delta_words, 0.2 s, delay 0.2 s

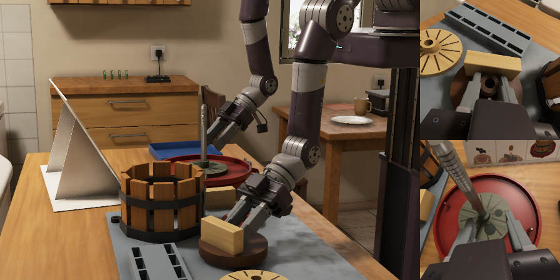R 11 352 1481, -64 68 -36, -50 -1 87, 54. L 51 409 986, -63 58 -52, -64 0 77, 33. Base. Camera 465, 0 23 97, 100 -1 0

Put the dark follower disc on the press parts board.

R left 4 down 1 near 17 ccw 2 L down 10 away 3 tipaway 0 close 32
